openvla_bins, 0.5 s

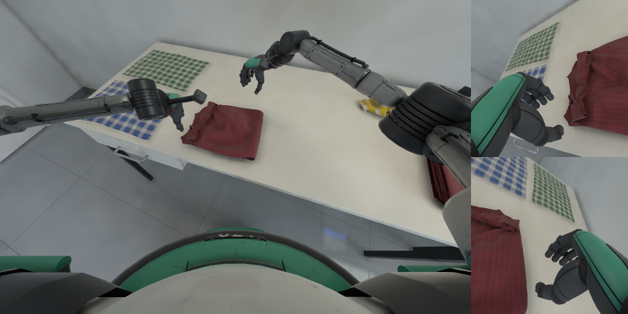R 59 -273 612, -6 45 89, -72 -64 27, 45, tips 15 16 124, 21 77 125, 4 77 125, -13 77 122, -28 79 109. L -185 -122 527, -2 43 90, 20 89 -42, 45, tips 15 -17 125, 21 -77 125, 4 -77 125, -13 -77 122, -28 -79 110. Base. Head 0 54. Camera 1322, 0 -51 -86

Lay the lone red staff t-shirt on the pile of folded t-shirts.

128 128 128 128 128 128 120 128 128 128 128 128 128 128 128 128 128 128 128 128 128 128 128 128 128 128 128 128 120 128 128 128 128 128 128 128 128 128 128 128 128 128 128 128 117 35 167 128 128
